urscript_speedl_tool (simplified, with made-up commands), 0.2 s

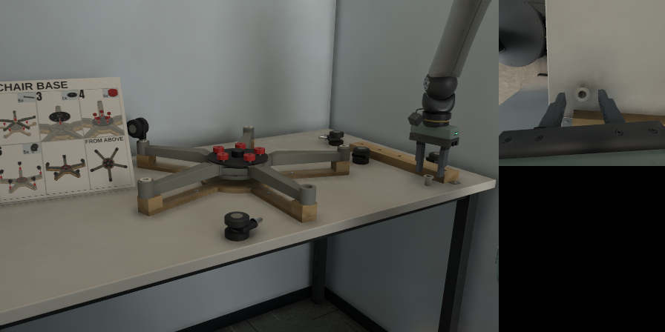R 472 383 1196, 0 100 0, -65 0 76, 49. Camera 427, 0 30 95, 100 -1 0

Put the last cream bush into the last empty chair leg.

speedl(in_tool([0.001, -0.003, 0.050, 0.00, 0.00, 0.00]), a=5)
rq_move(140)
